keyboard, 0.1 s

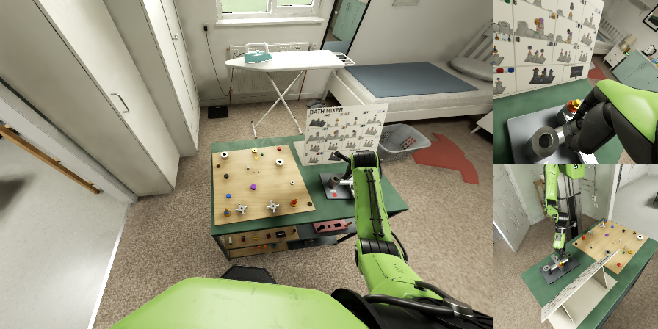R 459 623 413, 0 100 0, 79 0 62, 14, tips 15 27 124, 15 67 125, 7 44 63, -10 42 56. Base. Camera 734, 0 80 60, 100 0 0

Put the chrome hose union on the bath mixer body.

> d6 r4 w6 x13
